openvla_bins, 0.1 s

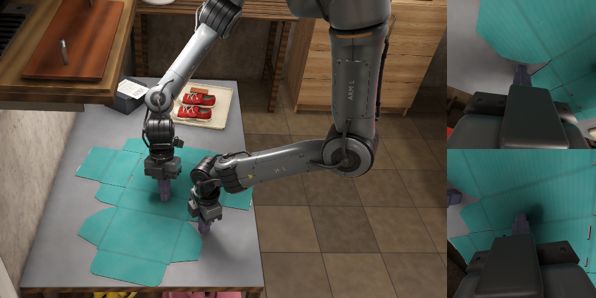R -170 136 1267, 1 90 44, -96 -11 24, 0. L -53 217 1197, -7 75 66, -48 -60 63, 0. Base. Camera 964, 8 -75 -66

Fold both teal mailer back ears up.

127 128 128 127 133 133 0 123 130 125 127 133 134 0 128 128 128
